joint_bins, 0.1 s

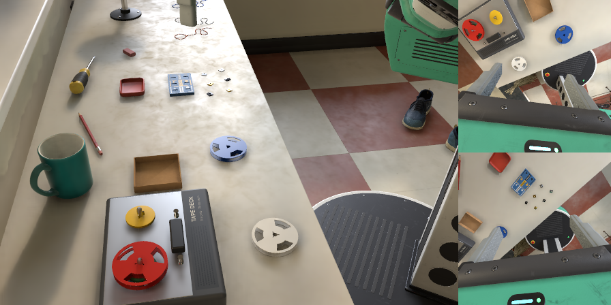R joints 114 6 -91 76 -67 97 -109, 573 71 359, 0 0 -100, 0 -100 0, 110. L joints 21 113 4 126 122 -97 34, 349 428 356, 0 0 -100, 0 -100 0, 102. Torso joints 537. Camera 56 968 576, 34 -71 -62, -90 -44 1

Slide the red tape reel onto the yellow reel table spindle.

128 128 128 128 128 128 128 255 140 124 112 128 121 127 133 213 128
